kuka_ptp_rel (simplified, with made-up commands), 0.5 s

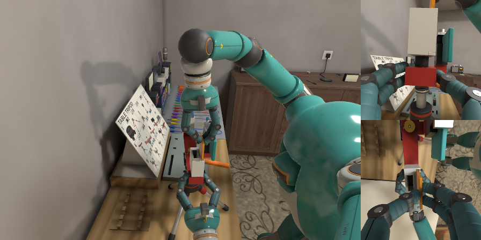R joints 154 18 -97 49 -39 103 53, 433 120 412, -12 -3 -99, -98 -16 12, 0, tips 0 -8 144, 12 7 146, -12 7 146. L joints 96 83 -110 114 54 64 110, 443 124 276, 18 -92 34, -98 -19 0, 35, tips 0 27 145, 12 -26 146, -12 -25 146. Torso joints 418. Base. Camera 453 655 747, 6 -88 -47, -100 -8 1

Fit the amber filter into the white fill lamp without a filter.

R: PTP_REL {A1 -1.72, A2 1.35, A3 -0.31, A4 5.15, A5 -0.57, A6 -4.01, A7 1.95}
L: GRIP(20.7)
